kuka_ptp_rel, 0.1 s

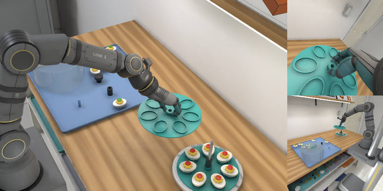R joints -7 12 -11 108 -39 32 91, 542 -78 196, 25 15 -96, 50 -87 0, 18, tips 12 24 104, 20 54 105, 6 53 105. Torso joints 588. Base. Camera 11 -833 1021, 38 67 -64, 87 -50 0

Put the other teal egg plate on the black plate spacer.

PTP_REL {A1 3.08, A2 2.59, A3 0.38, A4 -3.69, A5 2.98, A6 -0.31, A7 -4.33}
GRIP(3.0)
SET_thumb({thumb_x 1.6, thumb_y 0.1, thumb_z 0.9})
SET_index({index_x -0.3, index_y -1.4, index_z 0.1})
